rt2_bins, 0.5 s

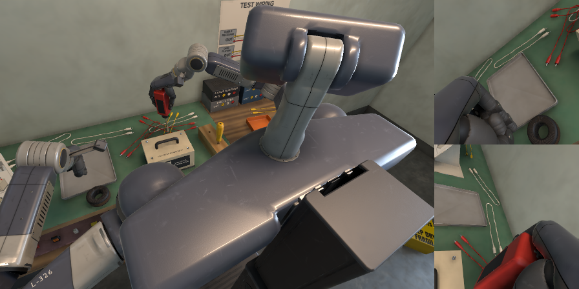R 545 60 283, 4 10 -99, 63 77 10, 36, tips 17 13 124, 20 64 126, 4 64 126, -12 55 122, -28 56 109. L 394 369 219, 0 0 -100, -100 0 0, 0, tips 21 -44 80, 18 -47 124, 6 -43 74, -10 -40 66, -22 -39 59. Base. Camera -118 230 789, 57 -38 -73, -48 -87 8

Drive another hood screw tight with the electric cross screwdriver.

0 134 176 128 129 129 64 200 127 128 129 128 128 128 128 128 128 128 128 128 128 128 128 128 128 128 128 128 128 255 128 128 128 128 128 128 128 128 128 128 128 128 128 128 128 128 128 128
